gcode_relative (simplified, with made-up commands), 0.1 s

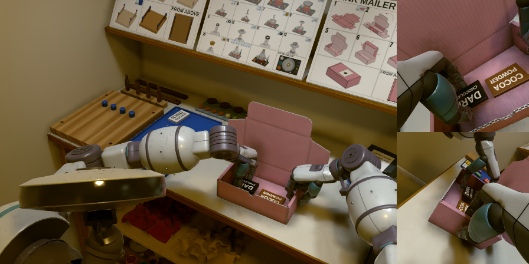R 819 -177 867, 0 15 -99, -2 99 15, 0, tips 21 51 153, 24 76 154, 9 56 78. L 815 14 862, 0 0 -100, -100 -2 0, 43, tips 21 -24 153, 30 -88 154, 5 -88 154. Base. Camera -222 -468 1852, 69 44 -57, 54 -84 0

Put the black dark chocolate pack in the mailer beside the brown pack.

T1 G91 G1 X0.0 Y0.0 Z0.0 A0.0 B0.0 C0.0 S0.5
T2 G91 G1 X0.4 Y0.0 Z-6.0 A0.0 B0.0 C0.0 S28.8
